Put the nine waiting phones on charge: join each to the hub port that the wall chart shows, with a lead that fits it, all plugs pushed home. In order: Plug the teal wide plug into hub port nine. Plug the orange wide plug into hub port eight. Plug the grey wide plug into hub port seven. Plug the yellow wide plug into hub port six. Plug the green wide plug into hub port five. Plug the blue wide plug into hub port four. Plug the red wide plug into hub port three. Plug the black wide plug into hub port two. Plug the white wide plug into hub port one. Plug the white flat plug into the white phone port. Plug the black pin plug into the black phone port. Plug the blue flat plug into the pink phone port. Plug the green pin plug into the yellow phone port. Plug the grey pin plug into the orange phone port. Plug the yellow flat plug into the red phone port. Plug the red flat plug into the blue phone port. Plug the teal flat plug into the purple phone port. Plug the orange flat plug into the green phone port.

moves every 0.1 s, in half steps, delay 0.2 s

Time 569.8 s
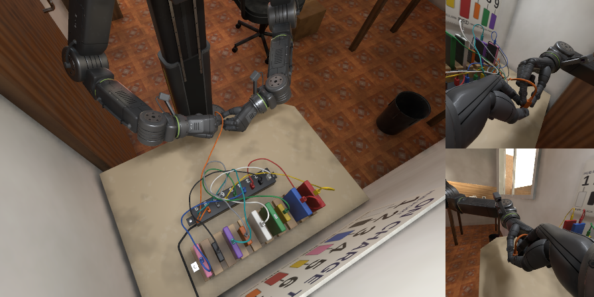C564 R493651348537573557593472475001t513531604i513551605m505538552r492536547l482535543e403625379 L495655348411544516519502598000t513470605i514455606m505463555r492466550l482467545e551632437

Rt499493500i499504500m500499509r500498507l501498504 Lm500499499r500499499l500499499
Rt499493500i499504500l500499503
Rt500496500i499504500m500500502r500500504
Rm500500501r500500502l500500501
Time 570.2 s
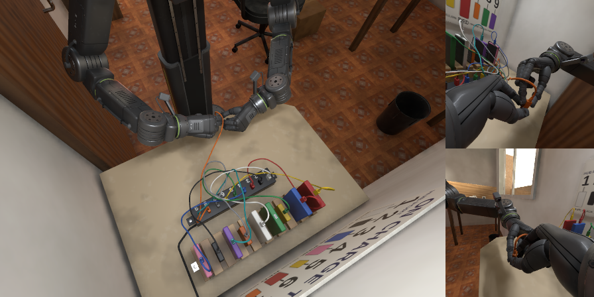C564 R493651347537574557593472475004t513527605i513552606m505536559r492534552l482534546e403625379 L495655348411544516519502598000t513470605i514455606m505463555r492465549l482466545e551632437

Ri499503500l500500501
R501498504495502504500i499503500l500500501
R502496506484504509500l500500501
R502494508472506512500i499504500l501499502
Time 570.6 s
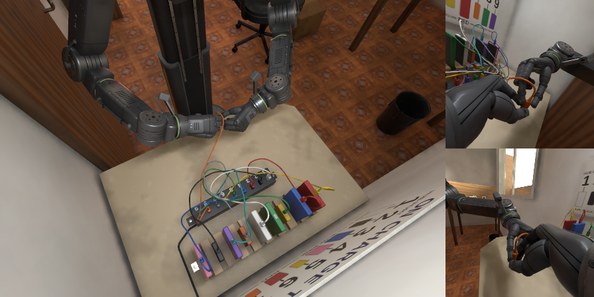C564 R493651347537573557593472475009t513523604i513554605m505536562r492534555l482534548e403625379 L496655348411544516519502598000t513470605i514455606m505462554r492465549l482465544e551632437

R502494508464506514500
R502494508463508517500
R502494508463508517500
R502494508465508516500i499503501
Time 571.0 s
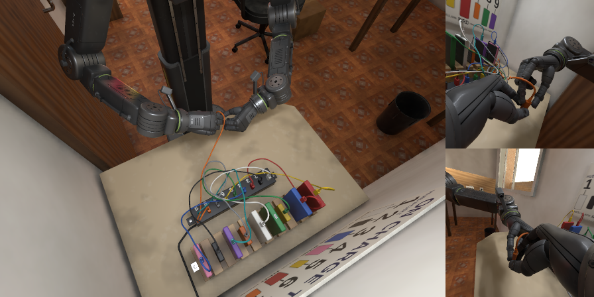C564 R493651348534582546594475476010t513523604i513555605m505536562r492534555l482533550e400624380 L496655348411544516519502598000t513470605i514455606m505462554r492465549l482465544e551632437

R503494510465508516500
R504494507470506512500
hold
Ri500501500
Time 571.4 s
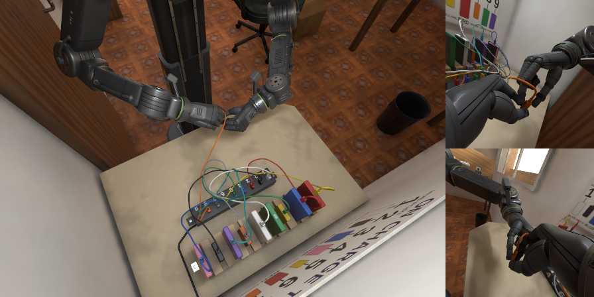C564 R493651348527593526595479477010t513523604i513556605m505536562r492534555l482533550e398623382 L495655348411544516519502598000t512470605i515455606m505462554r492465549l482465544e551632437

hold
Lt503491497i501508497
hold
hold
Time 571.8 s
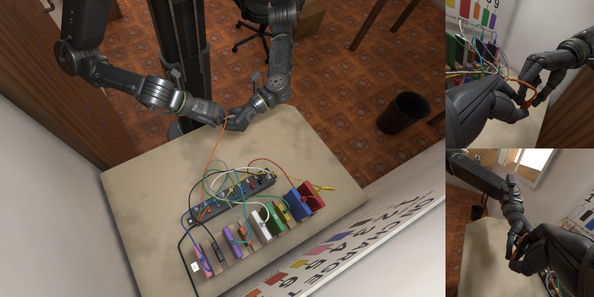C564 R493650348524595518595480477010t513523604i513556605m505536562r492534555l482533550e398623383 L496655348411544516519502598000t512470605i515455606m505462554r492465549l482465544e551632437

hold
Ri499501501
hold
hold
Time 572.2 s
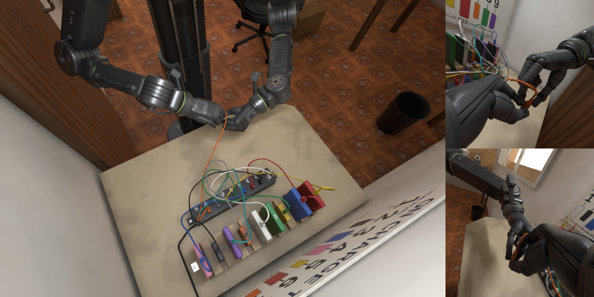C564 R493650348524595518595480477010t513523604i513556605m505536562r492534555l482533550e398623383 L495655348411544516519502598000t513471605i515456606m505462554r492465549l482465544e551632437

hold
R504498505489504513500i498501500
R507496509482508524500t500503500i500496500
R507496509481510522500t500505500i501493500 L501498504
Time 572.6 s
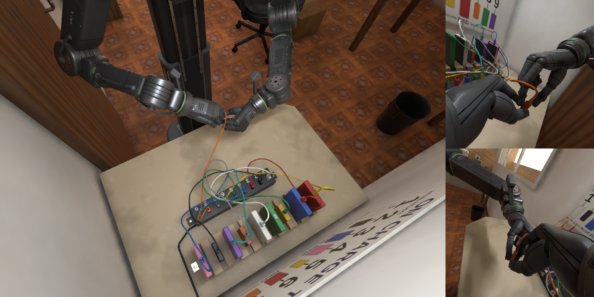C564 R493650348524595518595480477010t513523604i513555606m505536562r492534555l482533550e398623383 L495655348411544516519502598000t513471605i515456606m505462554r492465549l482465544e551632437

Rt500505500i501493500
Rt500505500i501492499
Rt500505500i501491499
Rt500499500
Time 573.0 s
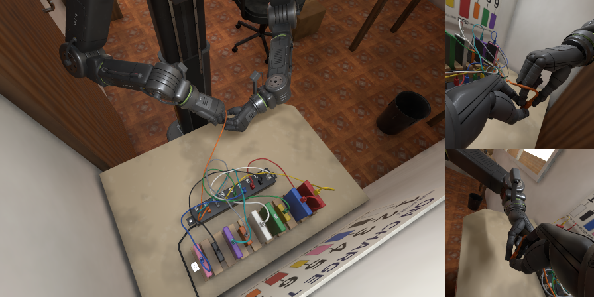C564 R494650349514599509596488474004t513527605i513551607m505536562r492534555l482533550e401625383 L495655348411544516519502598000t513471605i515456606m505462554r492465549l482465544e551632437

Rt500508498i501488497m500500499
Rt501516495i502482493m500500498r500500497l500500498
Rt502521493i504478491m500500497
Rm500500497
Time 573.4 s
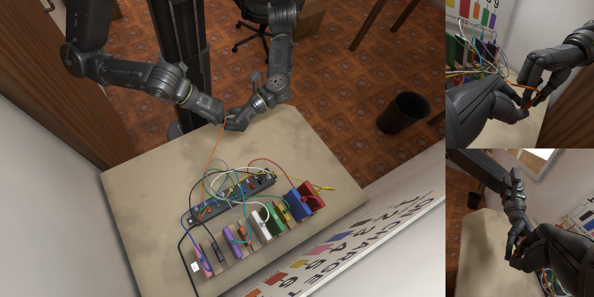C564 R494650349514599509596488474003t513527605i514548607m505536562r492534555l482533550e401625383 L495655348412544516519502598000t513471605i515456606m505462554r492465549l482465544e551632437

Rm500500497r500500498l501500498
Rm500500497r500500498
Rr500500498l501500498
Rm500500497r500500498l500500498
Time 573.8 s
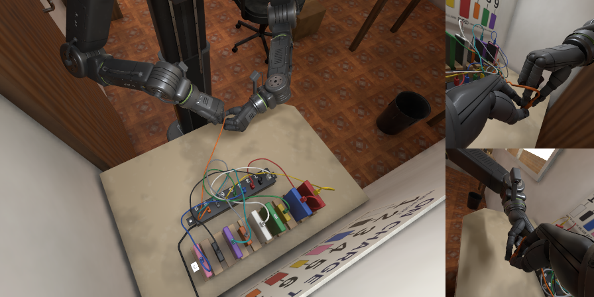C564 R494650349514599509596488474001t512528605i513547607m505536559r492534552l482533548e401625383 L495655348411544516519502598000t513471605i515456606m505462554r492465549l482465544e551632437

hold
Rm500500498r500500498l500500498
hold
Rm500501498r500501498l500501499
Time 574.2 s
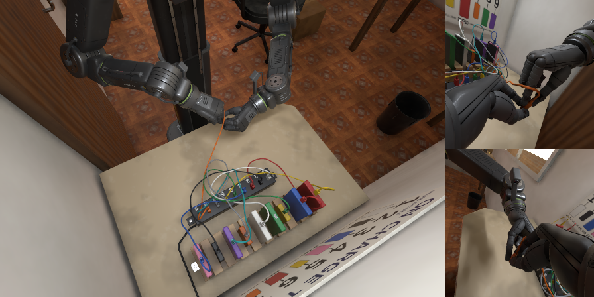C564 R494650349514599509596488474001t512528605i513547607m505536555r492534550l483533545e401625383 L495655348411544516519502598000t513471605i515456606m505462554r492465549l482465544e551632437

Lt503492498i500506498
Lt501497499i500502499
Lt500501500i500499500
Rr499501499l500501499 Lt500501500i500498501
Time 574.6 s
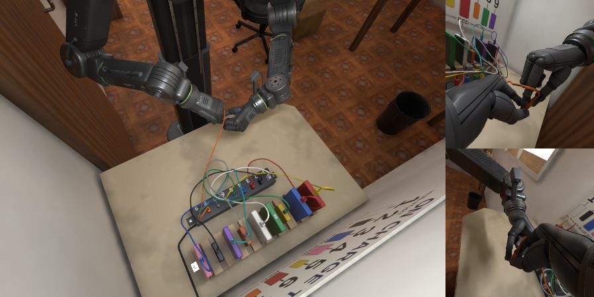C564 R494650349514599509596488474001t512528605i513547607m505537553r492535548l482534544e401625383 L495655348411544516519502598000t513471605i515456606m505462554r492465549l482465544e551632437

Lt500501500
Lt500502500i500497501
Lt500505500i500493500m500500501r500500501l500500501
Lt500508500i499485499m500501504l500502502
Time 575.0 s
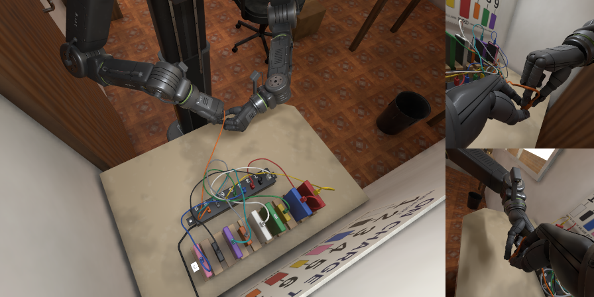C564 R494650349514599509596489474001t512528605i513547606m505537553r491535547l482535543e401625383 L495655348411544516519502598002t512473605i514455606m505462554r492465549l482465544e551632437

Lt500505499i498487499m500501506r500500502l500502503
Lt500501500i498494498m500501506r500503503l500500502
Li499499499m500501503r500502503l500500501
Lm500500502r500501503l501500501
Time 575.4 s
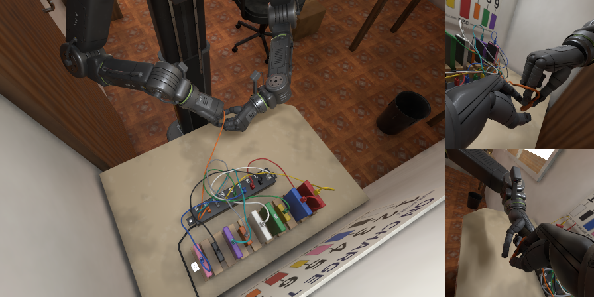C564 R494650349514599509596489474001t512528605i513547606m505537553r491536547l482535543e401625383 L496655348411544516519502598014t512480605i514444606m505463558r492465550l482467546e551632437

L501498502t500499500i500501500r500500502l500500501
L511492501r500500502l500500501
L525482499499498498500m500500501l500500501
L542464501501494498500r500499502l501500502
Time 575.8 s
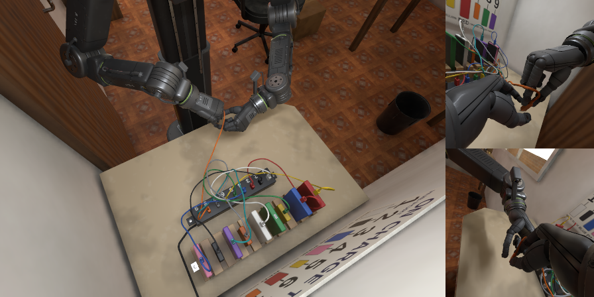C564 R494650349514599509596489474001t512528605i513547606m505537553r491536547l482535543e401625383 L496655348411544516519502598013t512479605i513443605m505464561r492467554l482467548e551632437

R500496500 L554448501503490495500
R501480489500508500500 L561434504504484493500
R502460477497518497500e516510500 L564426505506480490500
R504438455496528493500e517508485 L557428509506480492500
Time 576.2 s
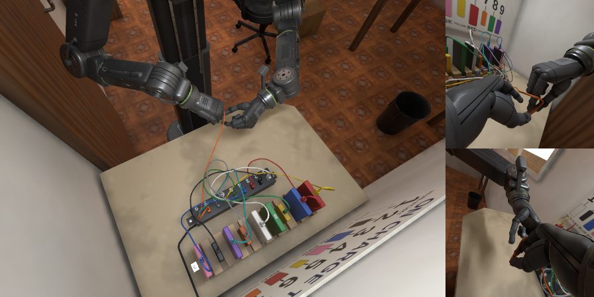C564 R494650348514599509596489474001t512528605i513547606m505537553r491536547l482535543e401625383 L503649347412546513515501599013t512478605i513443605m505464562r492466556l482467550e555630438

R507424436491536490500e516502467 L544434510506480492500
R512418418488538487500 L512446520507476490500
R515418404483536484500 L479456529508468485500
R517424396480534481500 L451466539510460483500
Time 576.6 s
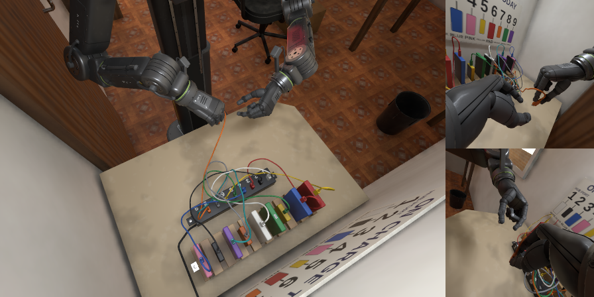C564 R495640340519598503590484459001t512528605i513547606m505537553r491536547l482535543e403626381 L512637348414550504503497600013t512478605i513443605m505464562r492466556l482467550e563628442

R517430391476530480500 L439472540510458483500
R521436390476528480500 L432484538510456483500
R525440387476526482500 L429498530510458483500
R533442387481524485500 L435518520508466485500
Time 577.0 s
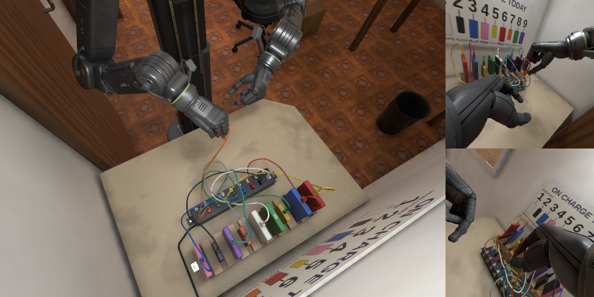C564 R498627322528595488578470445001t512528605i513547606m505537553r491536547l482535543e410627373 L505632354420559489480492598013t512478605i513443605m505464562r492466556l482467550e559630449

R542440389489522489500 L446532507506478490500
R551436394498520492500 L465532501505488495500
R561434398508520498500
R571434405519518501500e600444389 L495506504
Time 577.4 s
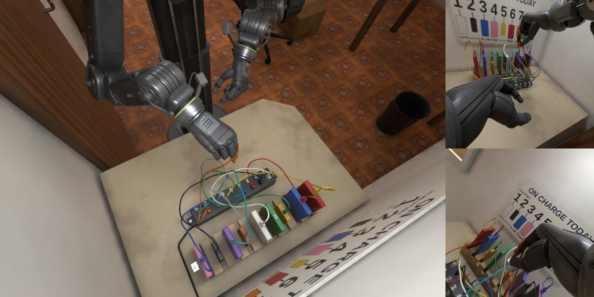C564 R503617302533591475567459438001t512528605i513547606m505537553r491536547l482535543e420628364 L495635356428566477462490592013t512478605i513443605m505464562r492466556l483467550e544635453

R578434414531516506500e585416374
R576448423538516508500e570398379
R570470431540516510500e561396398
R562514441540516510500e547410424
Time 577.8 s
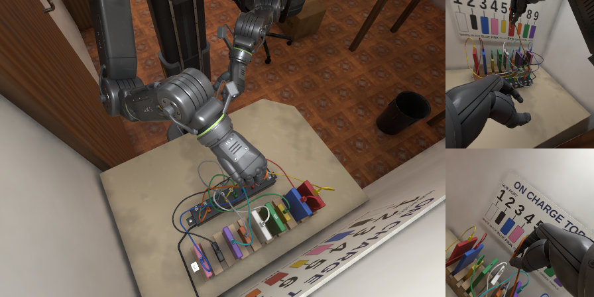C564 R515607286530594484561468427001t512528605i513547606m505537553r491536547l482535543e436620346 L493637356429566477460489591013t512478605i513443605m505464562r492466556l483467550e540636453

R555554451538518510500e535428447
R540592464533518507500e521456469
R526614474527516507500
R513618486518514505500
